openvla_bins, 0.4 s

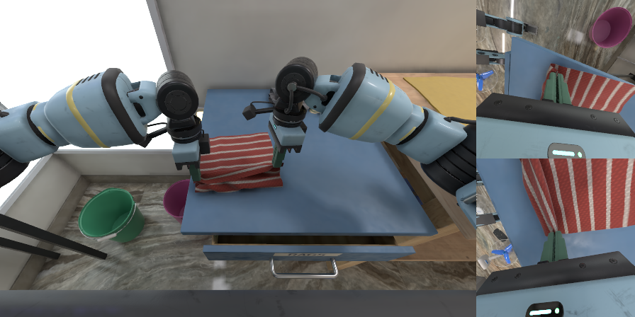R 102 8 487, -4 76 65, -10 -65 75, 2. L -106 42 471, 2 75 66, -10 -65 75, 2. Base. Head 0 52. Camera 571, 0 -62 -79

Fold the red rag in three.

126 125 159 117 132 124 10 126 124 154 116 129 127 9 128 128 128 128 128
